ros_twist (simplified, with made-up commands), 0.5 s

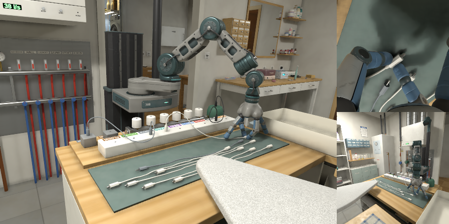R 549 302 803, 0 0 -100, 98 -21 0, 9, tips 0 -14 156, 112 0 147, 0 14 157, -112 0 148. Base. Camera 1155 -541 1180, -80 53 -28, 54 84 4

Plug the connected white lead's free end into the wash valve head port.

twist: {linear: {x: -0.002, y: -0.005, z: 0.082}, angular: {x: -0.01, y: 0.01, z: 0.02}}
gripper: {position: 0.000}
thumb: {thumb_x: 0.000, thumb_y: 0.000, thumb_z: 0.000}
index: {index_x: -0.003, index_y: 0.000, index_z: 0.000}
middle: {middle_x: 0.000, middle_y: 0.000, middle_z: 0.000}
ring: {ring_x: 0.000, ring_y: 0.000, ring_z: 0.000}
cmd_vel: {linear: {x: 0.000, y: 0.000}, angular: {z: 0.000}}
